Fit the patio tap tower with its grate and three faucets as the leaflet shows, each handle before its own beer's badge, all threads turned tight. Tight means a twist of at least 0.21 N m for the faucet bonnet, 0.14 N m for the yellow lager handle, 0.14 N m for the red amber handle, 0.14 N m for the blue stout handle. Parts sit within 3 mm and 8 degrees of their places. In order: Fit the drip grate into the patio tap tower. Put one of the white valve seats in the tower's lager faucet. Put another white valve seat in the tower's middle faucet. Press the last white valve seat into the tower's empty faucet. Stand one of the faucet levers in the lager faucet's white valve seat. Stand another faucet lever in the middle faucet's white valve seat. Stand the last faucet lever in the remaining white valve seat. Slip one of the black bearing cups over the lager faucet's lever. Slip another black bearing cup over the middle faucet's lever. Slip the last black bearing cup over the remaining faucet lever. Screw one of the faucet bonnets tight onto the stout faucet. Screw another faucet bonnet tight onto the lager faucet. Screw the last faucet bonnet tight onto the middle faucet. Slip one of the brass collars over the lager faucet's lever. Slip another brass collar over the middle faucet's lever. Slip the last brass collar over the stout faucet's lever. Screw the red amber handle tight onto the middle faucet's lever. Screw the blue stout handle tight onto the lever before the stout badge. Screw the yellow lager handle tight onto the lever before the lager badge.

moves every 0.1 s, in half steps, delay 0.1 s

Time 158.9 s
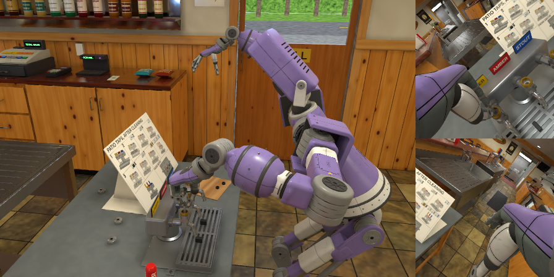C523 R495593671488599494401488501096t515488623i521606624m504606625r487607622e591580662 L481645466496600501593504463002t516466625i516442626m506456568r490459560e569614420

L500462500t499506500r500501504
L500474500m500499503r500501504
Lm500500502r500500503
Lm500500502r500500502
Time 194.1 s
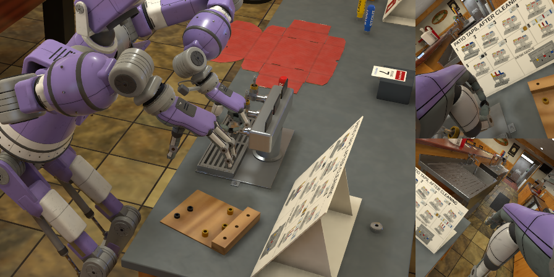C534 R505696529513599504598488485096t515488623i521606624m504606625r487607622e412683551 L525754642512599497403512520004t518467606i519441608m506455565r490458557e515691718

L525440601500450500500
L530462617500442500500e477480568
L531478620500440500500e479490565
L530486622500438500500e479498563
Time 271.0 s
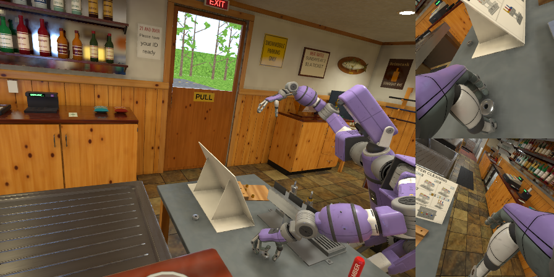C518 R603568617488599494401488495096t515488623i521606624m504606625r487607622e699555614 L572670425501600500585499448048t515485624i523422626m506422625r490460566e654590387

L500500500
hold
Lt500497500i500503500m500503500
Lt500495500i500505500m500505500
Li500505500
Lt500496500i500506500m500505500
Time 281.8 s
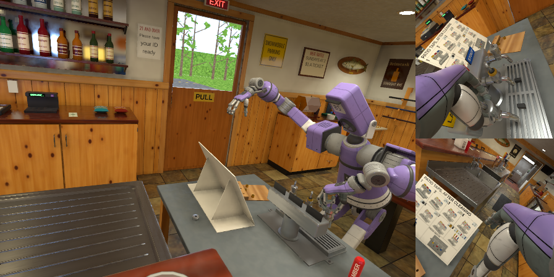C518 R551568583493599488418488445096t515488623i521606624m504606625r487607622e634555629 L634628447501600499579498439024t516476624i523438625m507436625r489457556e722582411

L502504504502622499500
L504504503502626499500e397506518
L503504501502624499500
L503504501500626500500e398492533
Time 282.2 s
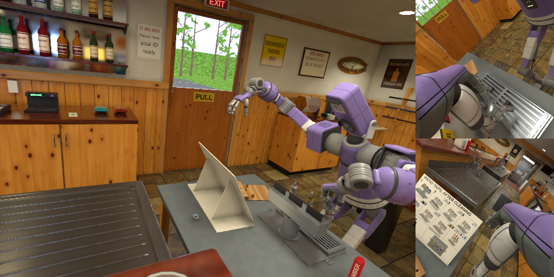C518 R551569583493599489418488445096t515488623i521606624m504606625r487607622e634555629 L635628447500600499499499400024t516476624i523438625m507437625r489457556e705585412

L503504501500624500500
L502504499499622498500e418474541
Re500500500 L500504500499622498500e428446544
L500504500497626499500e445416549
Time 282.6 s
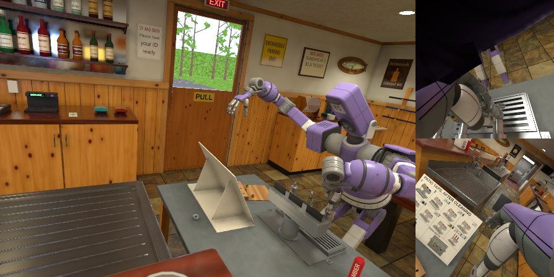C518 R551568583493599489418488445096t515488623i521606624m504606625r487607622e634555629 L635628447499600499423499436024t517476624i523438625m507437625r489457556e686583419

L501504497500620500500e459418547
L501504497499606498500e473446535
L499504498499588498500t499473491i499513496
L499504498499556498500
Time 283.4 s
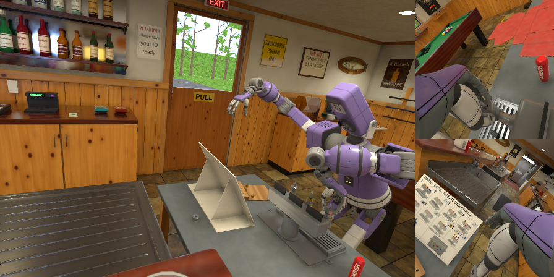C518 R551568583493599488418488445096t515488623i521606624m504606625r487607622e634555629 L635628447499600499403499525024t515476624i524438626m507436625r489457556e677568428

Lt500492498i499504499m500503499
Lt500501500i500499500m500499500
Lt500501500i500499500
Lt500501500i500498500m500498500
Lt500501500i500498500m500498500
Lt500504500i500495500m500494500r500500501
Lt500503500i499493500r500501505
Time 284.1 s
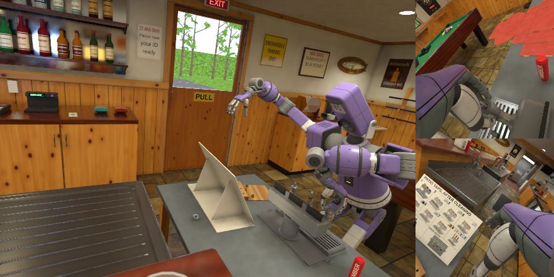C518 R551568583493599488418488445096t515488623i521606624m504606625r487607622e634555629 L635629447499600499403499525029t516478624i525435626m507434625r489457556e677568428

Lt500501500i499495500r501503506
Lt500498500r501502507
L500500500500494500500t500497500m499500500r500501505
L500500500500456500500r500500504e504500498
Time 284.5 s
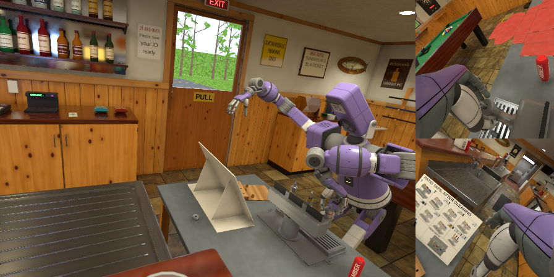C518 R551568583493599488418488445096t515488623i521606624m504606625r487607622e634555629 L635629447499600499403499525037t515481624i524429626m507429625r490459561e677568428

L499500503500410500500t499498500
L499500503500384500500e522508482
L499500503502378499500
L499500503500376500500e554506465
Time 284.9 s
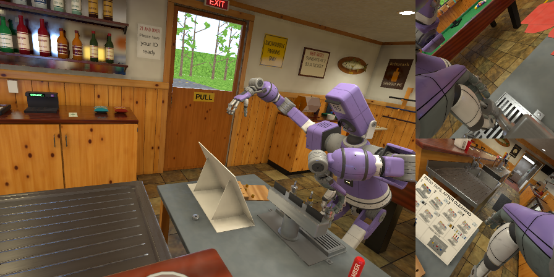C518 R551568583493599488418488445096t515488623i521606624m504606625r487607622e634555629 L635629447499600498403499474035t515478624i524429626m506429625r490460566e679569427

L499500503500374500500t501498500e570502461
L498500501501376502500
L498500501503376501500
L498500501503374501500
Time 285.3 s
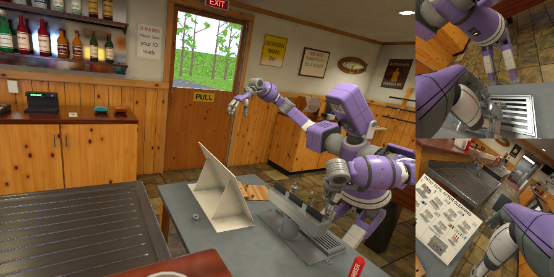C518 R551569583493599488418488445096t515488623i521606624m504606625r487607622e634556629 L635629448501600498457498410034t514478624i524429626m506429625r490460566e691570419

L498498501501378502500t501498500e607524466
L498498501501380502500
L498498501501382502500e595500488
L498498501501388502500t501498500
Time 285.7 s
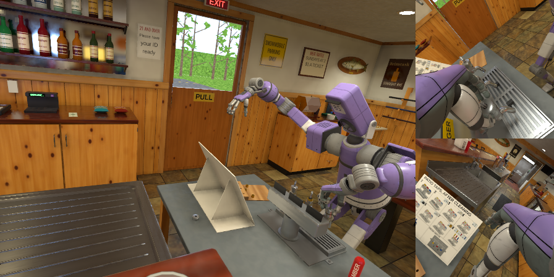C518 R551568583493599488418488445096t515488623i521606624m504606625r487607622e634555629 L634629447502600499541498409034t515477624i524429626m506429625r490460566e712574413

L498498501499400503500e558496499
L498500501499408503500e541514496
L498500501499412503500e522524495
L500500500499414503500e504528495
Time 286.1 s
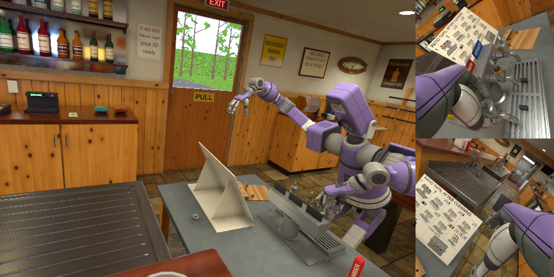C518 R551568583493599488418488445096t515488623i521606624m504606625r487607622e634555629 L634629447502600500592498460034t515478625i524429626m506429625r490460566e724573412

L499498498498410501500e484524495
L499498498498402501500
L497498499498394501500
L499500498498386501500e408466514
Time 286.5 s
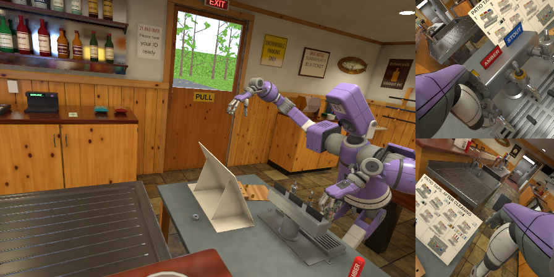C518 R551568583493599488418488445096t515488623i521606624m504606625r487607622e634555629 L634629447502600502597498522033t515477625i524429626m506429625r490460566e722577411

L499500498498382501500
L502498499497376499500e379462537
L502498499496376497500e383466544
L502498499496376497500t501498499e396452555
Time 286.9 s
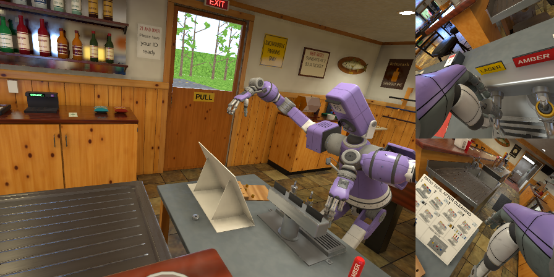C518 R551568583493599489418488445096t515488623i521606624m504606625r487607622e634555629 L634629446500600503549497587034t515477625i524429626m506429625r490460566e702571415

L503500501496378497500e412448560
L503498501496376497500e426450562
L503498501496376497500e439458557
L501498502499398498500e455448560
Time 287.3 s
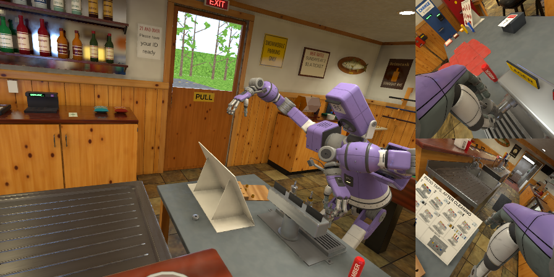C518 R551569583493599489418488445096t515488623i521606624m504606625r487607622e634555629 L635629446499600502465498594033t515477624i524429626m506429625r490460566e684562426

L501500502499422498500e469414582
L503498501499444498500e476412587
L500494500498470501500t500498500
Le497484520
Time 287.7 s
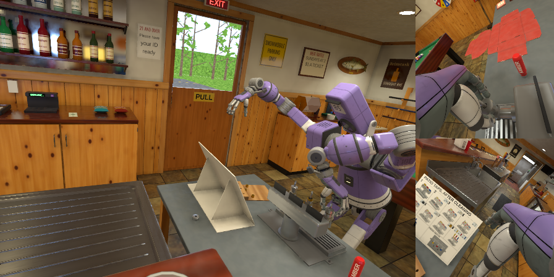C518 R551568583493599488418488445096t515488623i521606624m504606625r487607622e634555629 L635629447499600500418499558034t515477624i524429626m506429625r490460566e677547441

L501500497
hold
L500500500500500500500t501498500
Lt501500500i500506500m500505500
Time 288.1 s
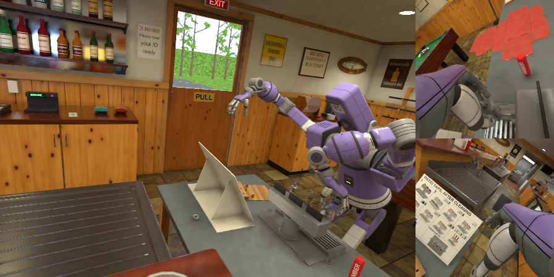C518 R551569583493599488418488445096t515488623i521606624m504606625r487607622e634555629 L635629447499600500416499554034t515477624i524429626m506429625r490460566e676545444

Li500507500
Li500507499m500505500
Li500507499m500505500
Li500502500m500505500
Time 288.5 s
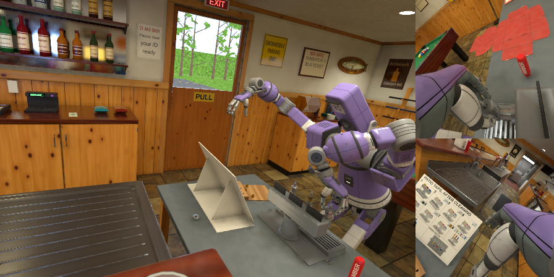C518 R551568583493599488418488445096t515488623i521606624m504606625r487607622e634555629 L635629447499600500416499554029t515478624i524435626m506434625r490460566e676545444

L500500500m500505500
Lt501492499i499504499m500503499
Lt501483496i499509497m500506496r500500497
L500500500500518500500t501480496i498510497m500507496e505506488
L499502498502562499500t502482496r500500497e520530453
L499500498502602499500t502482496i498511497m500509497r500500497e538550426
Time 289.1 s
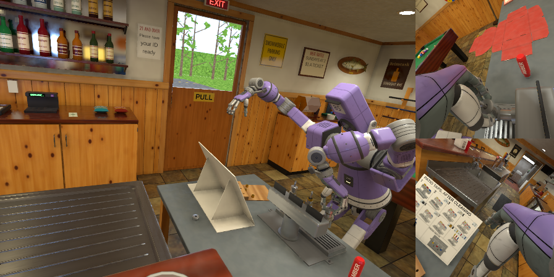C518 R551568583493599488418488445096t515488623i521606624m504606625r487607622e634555629 L635629447499600500416499555025t515476624i524437626m506437625r490460564e677546443

L496500497500620500500t501481495i499512496e551554421
L495500498499626503500t500478494i498513496m499510496r500500497e563542431
L496500500501626502500t501475492i498514495m499511495r500499497e576546430
L496500502501622502500t502474492m499512495e590556430
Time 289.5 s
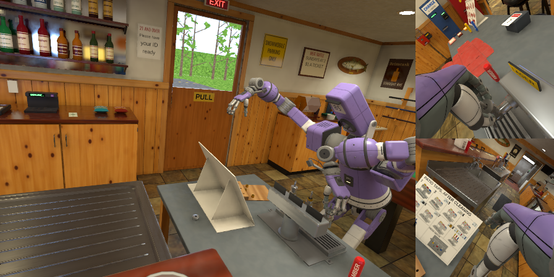C518 R551569583493599488418488445096t515488623i521606624m504606625r487607622e634555629 L635629446500600501472499596024t516476624i524437626m506438625r490460561e686555428

L496502502501624502500m500512495r500499498e603576430
L496500502501622502500r500499498
L497500504500624500500
L497500504500622500500
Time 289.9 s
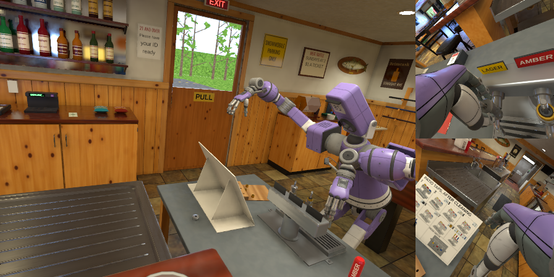C518 R551568583493599488418488445096t515488623i521606624m504606625r487607622e634555629 L634629446500600502564498577023t515475624i525437625m506437625r490458557e706568415

L497500504501612502500r500499499e586536487
L500500504501602502500
L500500504501598502500
L500500504501596502500
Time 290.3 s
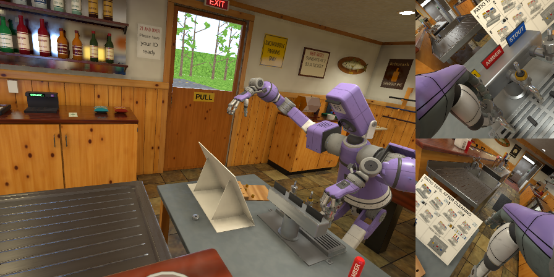C518 R551569583493599488418488445096t515488623i521606624m504606625r487607622e634555629 L634629447502600501600498508023t515475624i525438625m506437625r490457556e724575412

L500500504501596502500
L500500504500598500500
L500500504500600500500
L502500504500608500500
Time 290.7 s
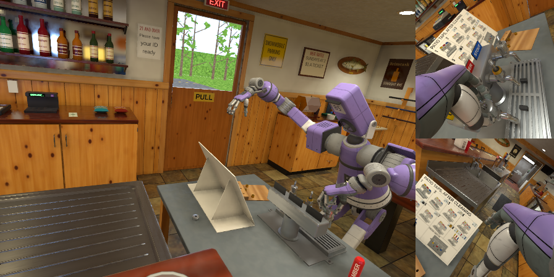C518 R551568583493599488418488445096t515488623i521606624m504606625r487607622e634555629 L634629447501600500583499444023t515476624i525438625m506438625r490457556e723579411

L504500503500616500500e416500508
L504500503500622500500
L504500503499626498500
L504500503499626498500e391500533
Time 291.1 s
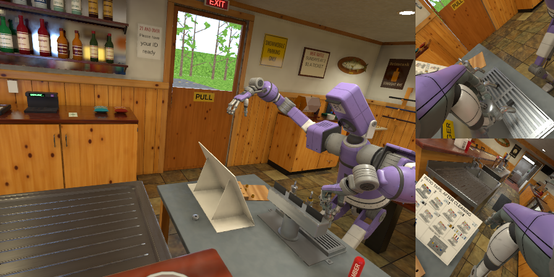C518 R551568583493599488418488445096t515488623i521606624m504606625r487607622e635555629 L634629447500600499518499402023t516476624i525438625m506438625r490457556e707580412

L504500500499626498500
L504500500499626498500e409494541
Re500500500 L504500500497628499500e422472546
L502500499497628499500e434440551
